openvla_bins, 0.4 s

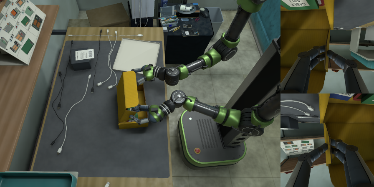R -64 -76 1146, -94 33 7, 26 86 -44, 0, tips 0 -5 144, 12 11 147, -12 8 146. L -39 107 1037, -97 9 21, -4 83 -56, 0, tips 0 6 144, 12 -9 147, -12 -7 146. Base. Camera 1890, -1 -51 -86

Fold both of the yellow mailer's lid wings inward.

139 133 144 123 86 153 0 128 128 129 128 127 127 128 128 128 139 137 142 122 87 153 0 128 128 128 128 128 128 128 128 128 128 128 128
